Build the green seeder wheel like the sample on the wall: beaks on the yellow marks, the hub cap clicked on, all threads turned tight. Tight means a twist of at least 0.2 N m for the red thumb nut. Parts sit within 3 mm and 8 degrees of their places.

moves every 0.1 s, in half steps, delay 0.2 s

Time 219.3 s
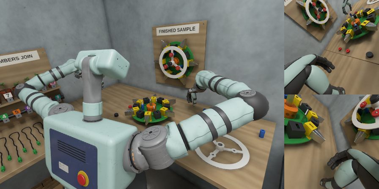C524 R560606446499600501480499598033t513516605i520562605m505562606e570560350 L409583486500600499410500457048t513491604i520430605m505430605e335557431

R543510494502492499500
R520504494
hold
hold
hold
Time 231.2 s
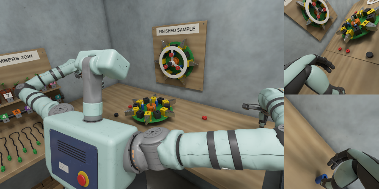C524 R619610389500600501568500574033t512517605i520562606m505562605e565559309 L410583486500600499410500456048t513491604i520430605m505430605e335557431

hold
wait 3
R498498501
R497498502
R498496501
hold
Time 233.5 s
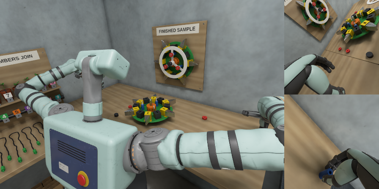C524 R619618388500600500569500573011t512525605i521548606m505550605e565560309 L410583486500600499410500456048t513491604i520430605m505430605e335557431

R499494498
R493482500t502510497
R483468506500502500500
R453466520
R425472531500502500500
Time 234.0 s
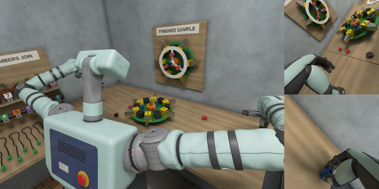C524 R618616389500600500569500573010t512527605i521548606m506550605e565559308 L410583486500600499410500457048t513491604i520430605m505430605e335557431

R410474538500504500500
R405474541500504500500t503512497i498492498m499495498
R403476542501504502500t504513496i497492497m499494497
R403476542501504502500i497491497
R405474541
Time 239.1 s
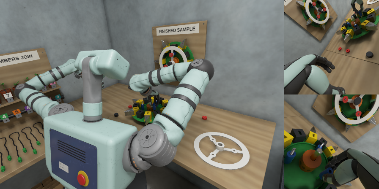C524 R502599439500600507580496560010t513526605i520548606m506549605e544539383 L409583486500600499410500456048t513491604i520430605m505430605e335557431

R501506497
R501508497
R501508497
R501508497
R501508497t501512496
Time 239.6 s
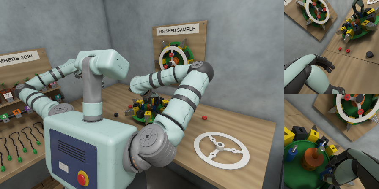C524 R502602439500600507580496560010t514527605i520548606m506549605e545541384 L409583486500600499410500457048t513491604i520430605m505430605e335557431

R501508497
R500508496
R500508496t501510497i499493498m500497499
R501504497t500504499i499497499m500499500
R501500497t500499500i499500500m500500499
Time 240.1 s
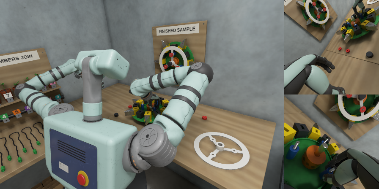C524 R502605439500600507580496560010t513527605i520548606m506550605e545543385 L409583486500600499410500457048t513491604i520430605m505430605e335557431

Rt500499500i499501500m500501500
R501498497t501498500i500502500m500502500
Rt500498500i500502500m500502500
Rt500496500i500505499m500505500
Rt500494500i500510499m500508500
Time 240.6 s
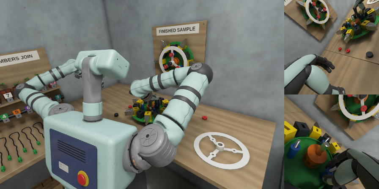C524 R502606439500600507580496560014t513525605i520550606m506551605e545543386 L409583486500600499410500457048t513491604i520430605m505430605e335557431

Rt500496500i500508499m500506500
hold
Ri500501500
R502484496
R502466496t500499500m500501500
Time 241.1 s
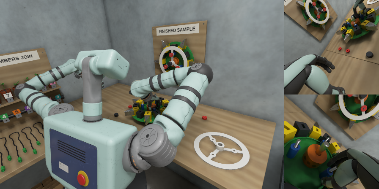C524 R502606439500600507580496560027t513519605i520559605m506559605e545543386 L409583486500600499410500456048t513491604i520430605m505430605e335557431

R518448491500492500500t500494500i500506500m500507500
R540438482498484501500t500490500i500509500m500510500
R568458473498478501500t500492500i500508500
R589488468497470499500
R594508462499466498500
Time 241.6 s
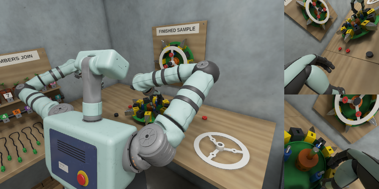C524 R506596438499600506576497564038t513514605i520565605m506565605e550540378 L409583486500600499410500457048t513491604i520430605m505430605e335557431

R593512456499466498500
R588512449497466499500
R584512445497466499500
R581514437498466497500
R577512430498466497500
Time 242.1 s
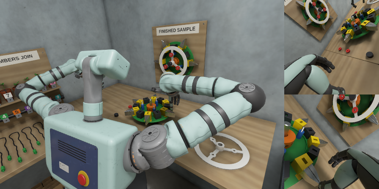C524 R531598427497600504553498585046t512510605i520569605m506569605e569554349 L410583486500600499410500457048t513491604i520430605m505430605e335557431

R568512424497466499500
R560512419497466499500
R554510414498468497500
R547508409498470497500
R543510407497472499500
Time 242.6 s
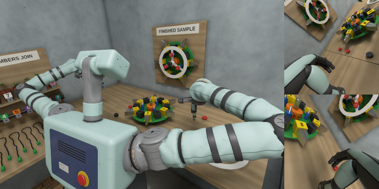C524 R551602408498600502523499597046t512510605i520569605m506569605e566557312 L410583486500600499410500457048t513491604i520430605m505430605e335557431

R543510407497472499500
R541510411498472497500e454510439
R535512417499474498500
R524520440497480499500
R512526471
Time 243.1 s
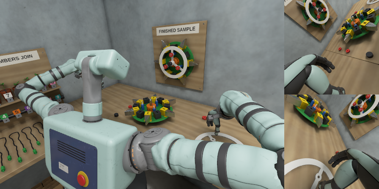C524 R563605383500600501497499600046t512510605i520569605m506569605e550556288 L409583486500600499410500457048t513491604i520430605m505430605e335557431

R504518491497496499500
hold
hold
hold
hold
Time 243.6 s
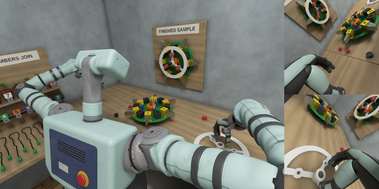C524 R567610375500600500488500599046t512510605i520569605m506569605e547558284 L410583486500600499410500457048t513491604i520430605m505430605e335557431

hold
R497498499
hold
hold
R501508502
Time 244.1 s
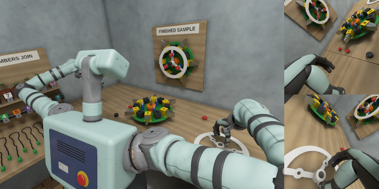C524 R566610375500600500488500599046t512510605i520569605m506569605e547558284 L410583486500600499410500457048t513491604i520430605m505430605e335557431

R500520504t500504500i500497500m500497500
R499530503t500506500i500495500m500495500
R500534500t500506500i500495500
R499530498t500505500i500495500m500495500
R499522498t500504500i500495500m500495500
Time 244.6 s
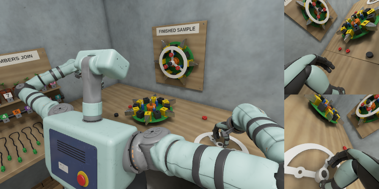C524 R567616376500600499488501599039t513514605i520565605m506566605e548558285 L410583486500600499410500456048t513491604i520430605m505430605e335557431

R499510498t500505500i500494500m500495500
Rt500505500i500494500m500495500
Rt500505500i500494500m500495500
Rt500500499i500500499m500495500
Rt500505498i499497499m500499499
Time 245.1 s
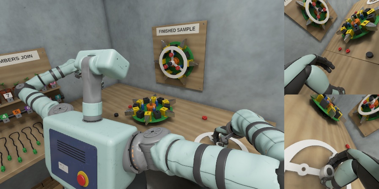C524 R567620376500600500488500599027t513519605i521558606m506558605e549558286 L410583486500600499410500456048t513491604i520430605m505430605e335557431

Rt501514496i499494498m499496498
Rt502520495i499491498m499494497
Rt501515496i499492498m500494498
Rt501514497m500494498
hold
R499494498
R499478498
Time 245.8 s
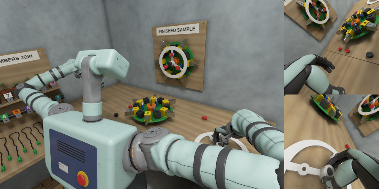C524 R567620376500600500488500599024t513521604i520558605m505558605e549558286 L410583486500600499410500457048t513491604i520430605m505430605e335557431

R499456498
R497430502e495504492
R489412509502502499500
R472416527500510500500t501516496i499491498m500493498
R454430548501518502500t501517495i498490498m500492497
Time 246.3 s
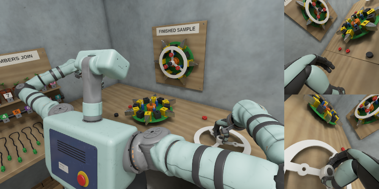C524 R566609376500600500488500599024t513521604i520558605m505558605e548558285 L410583486500600499410500457048t513491604i520430605m505430605e335557431

R439452564501522502500t502519494m500491497
R431470574501524502500i498490497
R429478578501526502500
R427480579503526501500i499489497
R426480577503526501500
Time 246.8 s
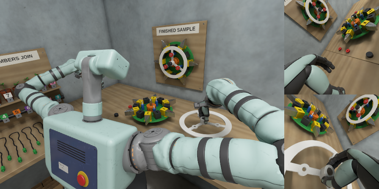C524 R552595392500600499506501600024t513521604i520557605m506558605e554554294 L409583486500600499410500456048t513491604i520430605m505430605e335557431

R426478577501526502500e562522648
R427478579501528502500e540508661
R426478577503528501500
R426478577503526501500
R425478576501526502500
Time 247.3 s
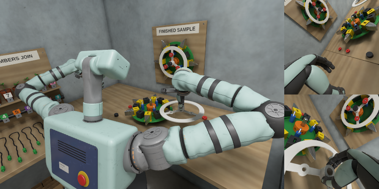C524 R530590417500600500534500594023t513521604i521557605m506558605e570556338 L410583486500600499410500456048t513491604i520430605m505430605e335558431

R426480575500526500500
R428480576502526499500
R428480576503528501500
R429482575501528502500
R435492569501524502500
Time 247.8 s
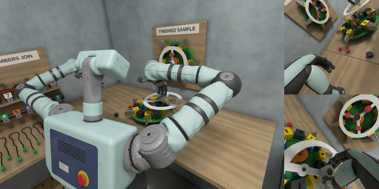C524 R512585437501600500554500584023t513521604i521557605m506558605e560548368 L409583486500600499410500456048t513491604i520430605m505430605e335557431

R445506558501520502500
R469522534501512502500
R490530511e495524522
R502520499e507526512
R502506496e503512505
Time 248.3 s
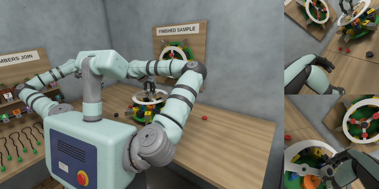C524 R497587452501600499568500574023t513521604i521557605m506558605e541541388 L409583486500600499410500456048t513491604i520430605m505430605e335557431

hold
hold
hold
hold
R504496495
